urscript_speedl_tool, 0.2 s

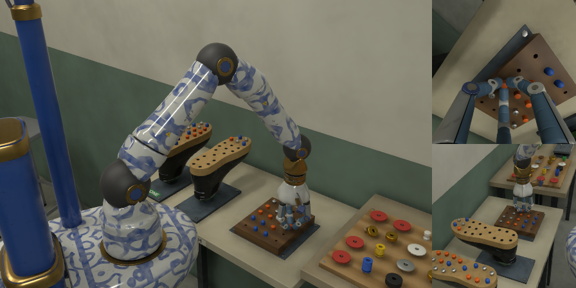R 197 818 1038, -1 100 -1, -89 0 45, 8, tips 0 -11 146, 11 6 146, -11 6 146. Base. Camera 862, -1 47 88, 100 2 0

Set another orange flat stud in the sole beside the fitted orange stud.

speedl(in_tool([0.001, 0.001, -0.032, 0.00, 0.00, 0.00]), a=5)
rq_move(255)
set_thumb([0.000, 0.000, 0.000])
set_index([0.000, 0.000, 0.000])
set_middle([0.000, 0.000, 0.000])
set_base([0.000, 0.000, 0.00])
